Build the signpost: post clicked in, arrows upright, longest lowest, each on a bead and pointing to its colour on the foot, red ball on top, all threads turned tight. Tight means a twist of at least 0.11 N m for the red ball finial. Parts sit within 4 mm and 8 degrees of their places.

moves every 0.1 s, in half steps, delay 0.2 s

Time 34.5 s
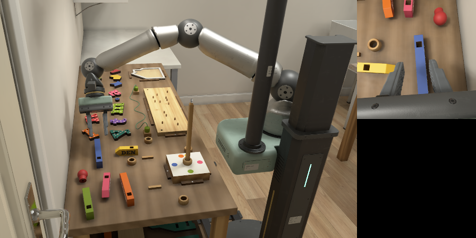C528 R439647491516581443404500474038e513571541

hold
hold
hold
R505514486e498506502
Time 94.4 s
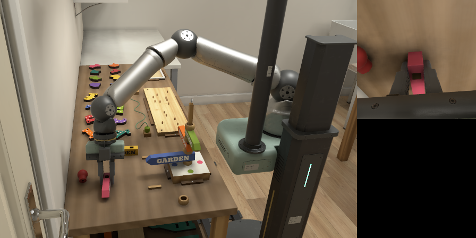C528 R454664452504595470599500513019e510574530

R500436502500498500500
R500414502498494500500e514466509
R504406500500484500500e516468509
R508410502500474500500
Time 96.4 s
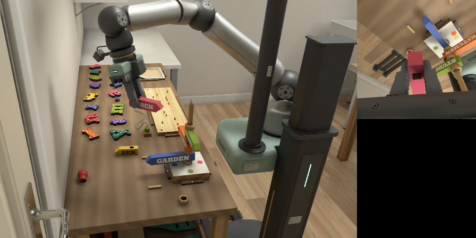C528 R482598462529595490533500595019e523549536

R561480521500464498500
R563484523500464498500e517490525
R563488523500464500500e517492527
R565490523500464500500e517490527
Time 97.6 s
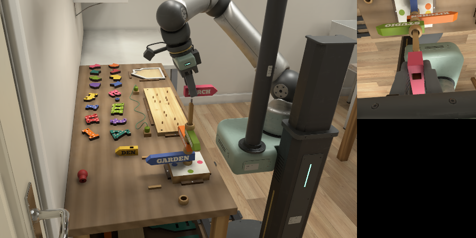C528 R517595474530595507477500597019e536542553

hold
R500510502500500504500
R498522502500498506500
R498528502
R500532500500500502500
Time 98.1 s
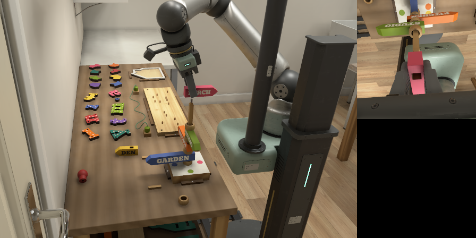C528 R517597474528596507477500597019e536542553

R500536500
R500540500
R500548500
R500554500e482524507
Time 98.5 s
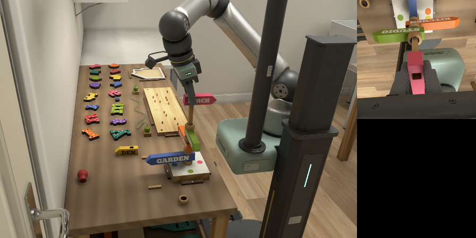C528 R517604474527596507477499597019e534545554

R498550500
R498546500
R500534500
R500522500
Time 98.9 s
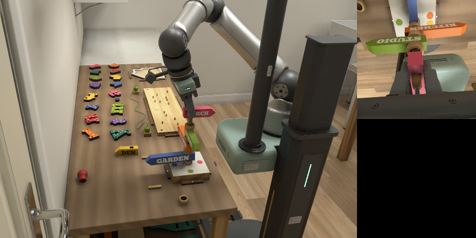C528 R516615474527596507477499597019e531549555

R498512500
hold
hold
R498500500500500500517
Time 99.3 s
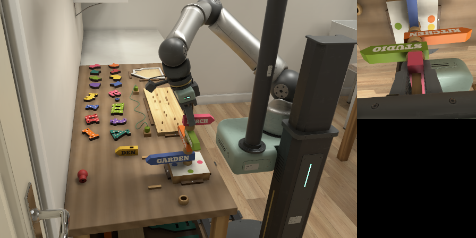C528 R517620474527596507477499597019e530550555

hold
hold
hold
R496488498
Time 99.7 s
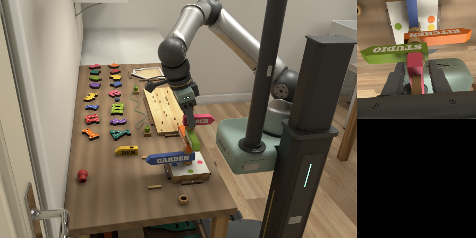C528 R516620474527596507477499597036e530550555

R490466496
R480442491
R467424484500500502500
R453424472498504506500
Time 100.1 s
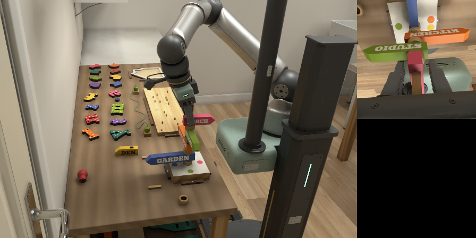C528 R515614474527596507477499597036e531548553

R438434457497510514500
R437464441495514522510e492486450
R448506424495518528500e487492447
R470542421497520530500e489492448
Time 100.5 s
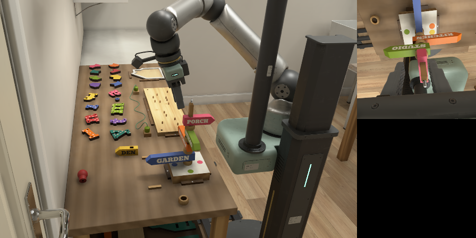C528 R503599466520598504482500598036e530544544

R496566426497518530500
R519578437497518530500
R531582444499518530500
R542584452499518530500
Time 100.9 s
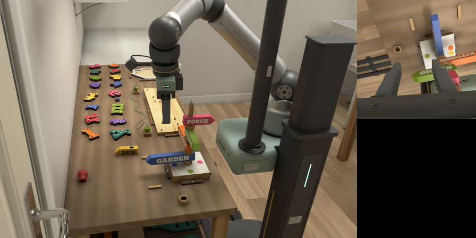C528 R499609450498600501496499600046e529541533

R546582460499518528500e511478439
R548580468501518528500e509486429
R547580472503518528500
R543576478503514522500
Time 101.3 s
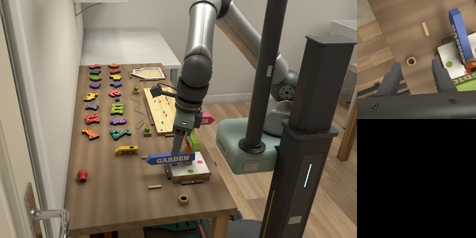C528 R508627440477597503510500599046e532536519

R535568484501510516500
R523558489500508510500
R514546493
R506532500
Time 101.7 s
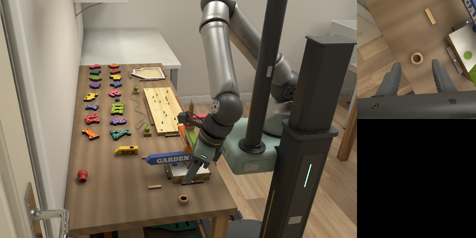C528 R516643435463592507520500598046e531538503

R502514502500500500500
hold
hold
hold
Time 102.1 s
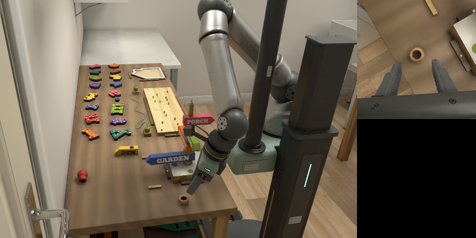C528 R518649435462592508521500598046e530540501

R490516502
R482534505
R478544505e474532491
R478546505500500502500e474534491
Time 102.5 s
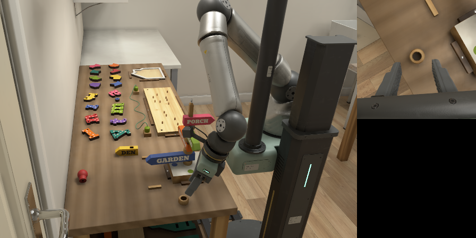C528 R515653435462592508521500598046e528542500

R480544505e478532491
R486536503
R492524502
R496516502
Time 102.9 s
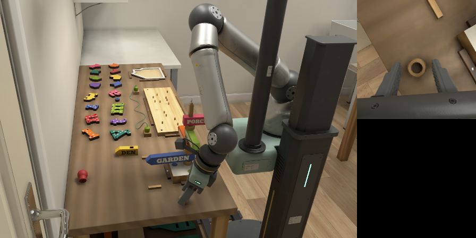C528 R511662436461592508521500598046e523549499

hold
hold
R500500500500502500460
R500500500500502500460
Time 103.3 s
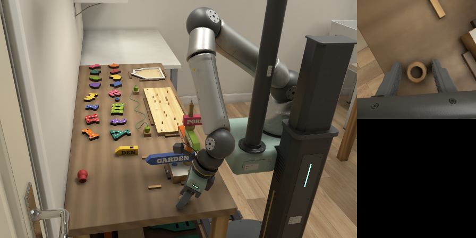C528 R511664436461592508521500598046e522550498

R500500500500500500471
hold
R500496500
R500478498
R500454494
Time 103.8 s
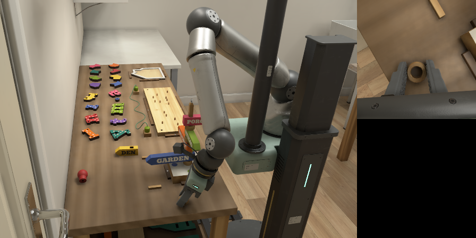C528 R511664436461592508521500598029e522550498

R499428486
R497412482
R497404482e533458522
R499400482e531462524
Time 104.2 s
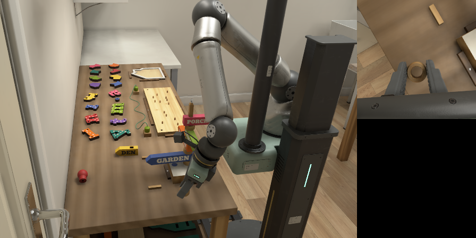C528 R511649434461592508521500598029e528542501

R499400486
R500400490
R498400498500498500500
R500400508
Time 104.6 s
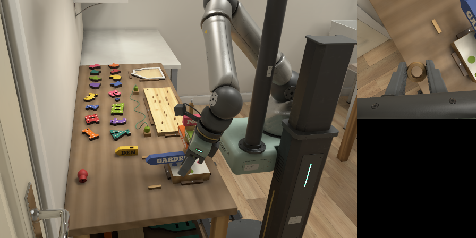C528 R510627431461592508521500598029e536533507

R501402522500494500500e540466544
R502406534500492500500
R502416550500490498500
R505426564502490500500e552474574
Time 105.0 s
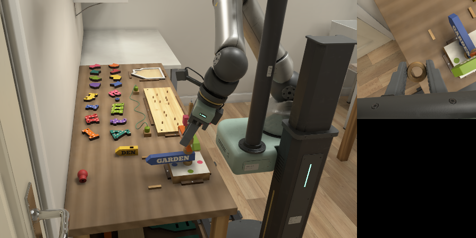C528 R511602436461592506516501599029e546524517

R506444580502492500500e544486586
R506458590500492500500e535498596
R507476596500492500500e523512605
R507492596500492500500
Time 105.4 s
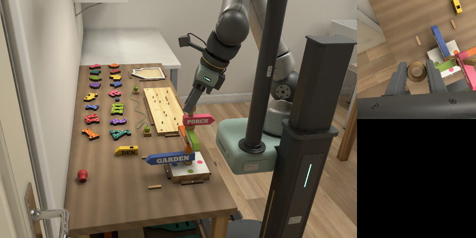C528 R512591452460592504510500600029e556521536

R506508584500492498500
R505518570502494498500
R504524546
R501526526
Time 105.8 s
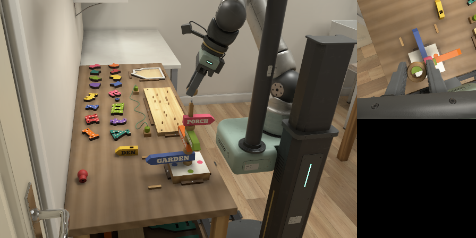C528 R514592470461592501504500600029e559527556

R501516512
R500506504
hold
hold
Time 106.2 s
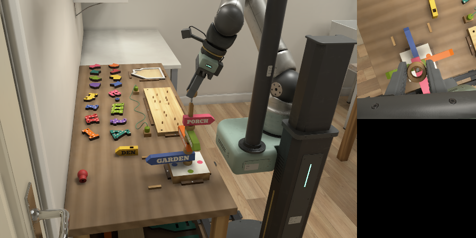C528 R514595474461592502504500600029e560528560

R498512500
R498524502498500502500
R498530500
R500532500
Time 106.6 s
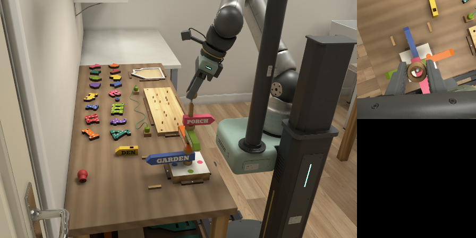C528 R514598474460592501504500600029e559528559

R500534500
R500536502
R500538500
R500536500e488504493
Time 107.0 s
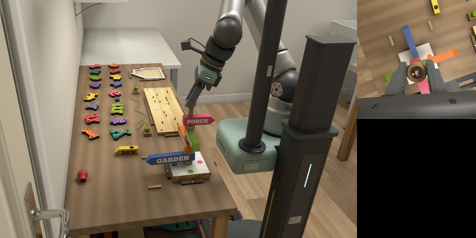C528 R514606474460592501504500600029e558528558

R500528500
R498518500
R500510500
hold
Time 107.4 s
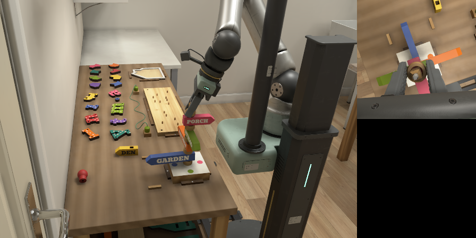C528 R514612474460592501504500600029e556528557

hold
hold
R500500500500500500517
hold
hold
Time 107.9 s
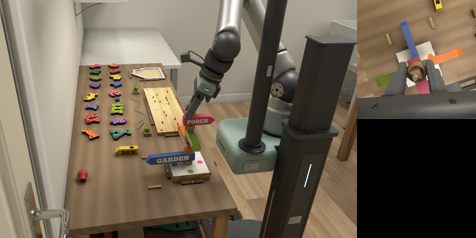C528 R514613474460592501504500600029e556528557

hold
R504486500
R510464502
R514438503
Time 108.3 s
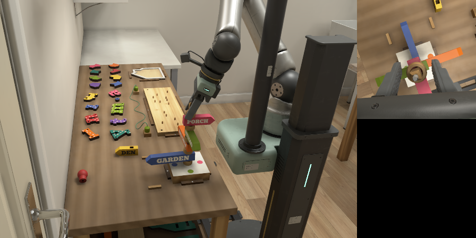C528 R514612474460592501504500600046e557528557

R510414507
R489414521500498500500
R458434536500496500500
R432474543500494500492
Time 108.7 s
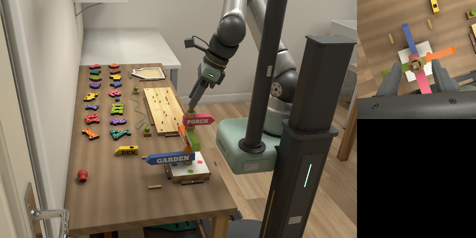C528 R516597475460592501503501600046e561529563

R420520542502494500500e475534527
R418552538502494500500
R424570534500494502500
R433580531500494502500
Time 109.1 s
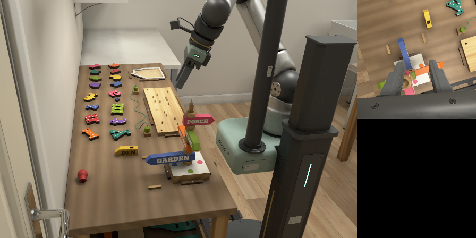C528 R501595484460592500499500600038e557536569

R441586527500492502500e465540518
R445590523500492502500e461546516
R449594523500492502500e461546512
R453598518500494502500e460548510
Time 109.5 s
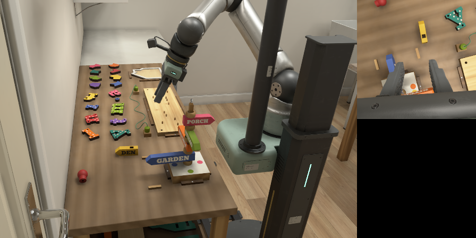C528 R486612491460591498494500600038e549545573

R459598516500494502500e460550508
R467594512500494502500e464548508
R474584507500496502500e468544508
R482570505500498502500e474538503
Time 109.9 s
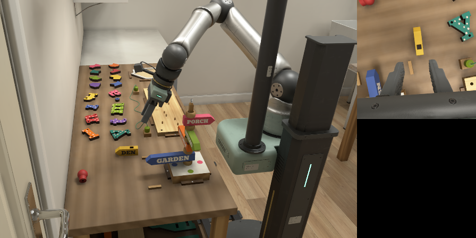C528 R476634495459591496489500599038e540556574

R490552502e480530501
R496532500e488518501
hold
R500502500
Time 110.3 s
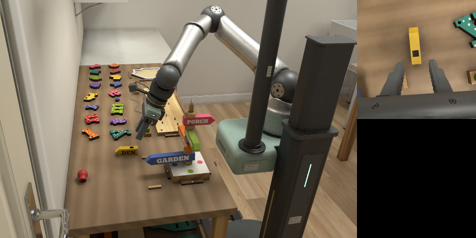C528 R473648496458591495487499599038e536563574

hold
hold
R492516498
R482534497498498498500
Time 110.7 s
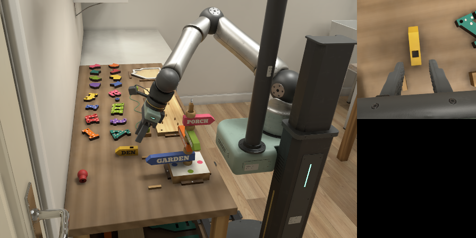C528 R472649496458591495487500599038e535563574

R476546495
R478546497
R482542497e480534497
R488534499
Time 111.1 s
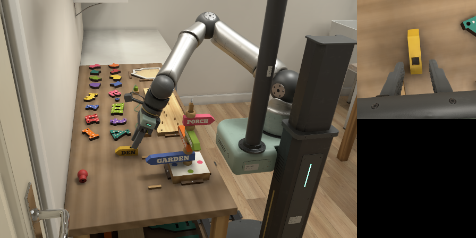C528 R468658495459591494486501599038e531569573

R492526498
R496516498
R498506500
hold
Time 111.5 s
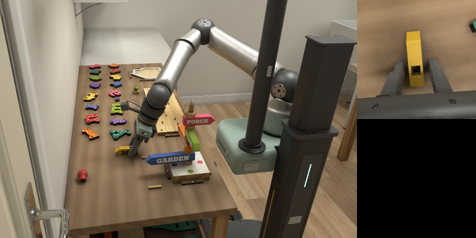C528 R466664495459591494486501599038e528574572

R500500500500498500462
hold
R500500500500500500500
hold
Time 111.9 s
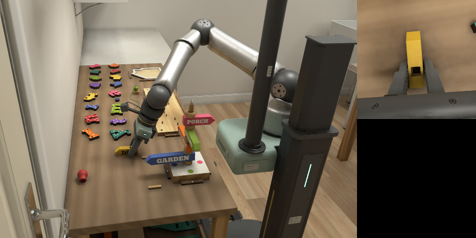C528 R466664495459591494486501599019e528574572

R500496500
R500474500
R502448498500502500500e514470501
R510422496500508500500e520456497
R516410495500516500500e524442491
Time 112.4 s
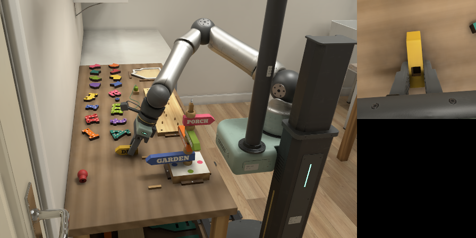C528 R466660495459591494486501599019e530570572

R520414493500526500500e521440483
R518428493500534500500e515446475
R520436491500538500500e510450467
R522438491502538500500e508452466
